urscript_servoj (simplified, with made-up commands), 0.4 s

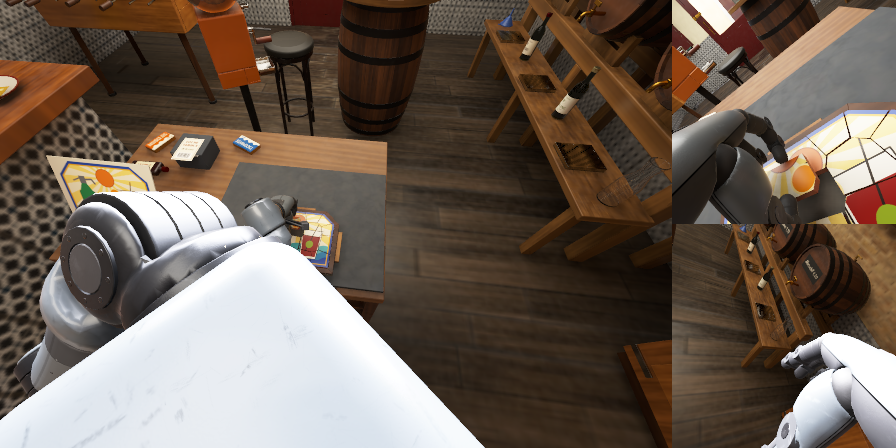R joints 71 78 -31 97 -101 92 -147, 560 -232 1346, 0 0 -100, 100 0 0, 96, tips 17 -13 122, 29 106 123, 6 107 125, -18 107 121. L joints -49 21 2 127 -11 -52 57, 278 452 873, 3 3 -100, -70 -71 -4, 20, tips 17 -21 108, 26 -70 110, 6 -45 63, -14 -42 57. Torso joints 771. Base. Head 47 57. Camera 97 50 1512, 37 40 -84, 73 -68 0
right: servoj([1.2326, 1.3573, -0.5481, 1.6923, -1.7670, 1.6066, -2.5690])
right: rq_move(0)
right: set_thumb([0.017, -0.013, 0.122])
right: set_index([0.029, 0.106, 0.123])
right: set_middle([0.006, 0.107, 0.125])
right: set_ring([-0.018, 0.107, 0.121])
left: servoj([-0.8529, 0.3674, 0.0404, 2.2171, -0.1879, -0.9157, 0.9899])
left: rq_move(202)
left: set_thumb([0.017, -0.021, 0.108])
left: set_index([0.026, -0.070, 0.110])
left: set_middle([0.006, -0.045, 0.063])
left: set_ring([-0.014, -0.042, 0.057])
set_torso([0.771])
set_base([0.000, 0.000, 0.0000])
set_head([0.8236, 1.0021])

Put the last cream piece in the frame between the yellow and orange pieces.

right: servoj([1.2316, 1.3583, -0.5473, 1.6930, -1.7663, 1.6054, -2.5691])
left: servoj([-0.8879, 0.3323, -0.0099, 2.2360, -0.2406, -0.8931, 0.9877])
left: rq_move(242)
left: set_thumb([0.017, -0.028, 0.106])
left: set_index([0.025, -0.063, 0.107])
left: set_ring([-0.013, -0.043, 0.056])
set_base([0.000, 0.000, -0.0001])
set_head([0.8226, 1.0018])
